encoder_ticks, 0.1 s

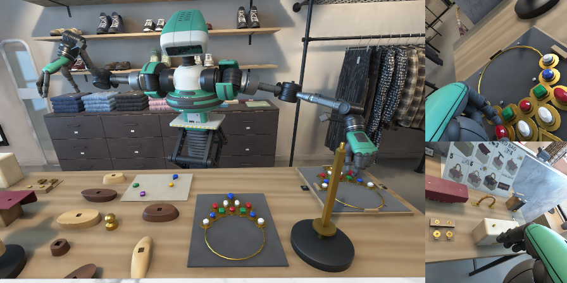R joints 94 83 -52 115 -105 98 -135, 449 -390 312, 0 0 -100, 94 -34 0, 96, tips 15 -12 123, 21 106 124, 4 106 125, -13 107 122, -28 104 102. L joints 128 117 -117 80 90 -53 -21, 324 710 38, 1 -1 -100, -96 -28 -1, 8, tips 16 -30 125, 15 -63 125, 6 -44 67, -10 -41 60, -21 -41 54. Torso joints 246. Base. Camera 1066 451 421, -88 -29 -38, -30 95 -3
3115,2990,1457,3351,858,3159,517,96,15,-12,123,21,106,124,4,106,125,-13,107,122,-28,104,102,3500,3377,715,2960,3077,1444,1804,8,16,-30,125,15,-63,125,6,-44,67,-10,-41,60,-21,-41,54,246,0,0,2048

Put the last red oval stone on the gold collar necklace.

3115,2989,1457,3351,858,3159,517,96,15,-12,123,21,106,124,4,106,125,-13,107,122,-28,104,102,3501,3376,705,2956,3081,1453,1801,0,16,-36,123,15,-58,124,6,-44,67,-10,-41,60,-21,-41,54,246,0,0,2048
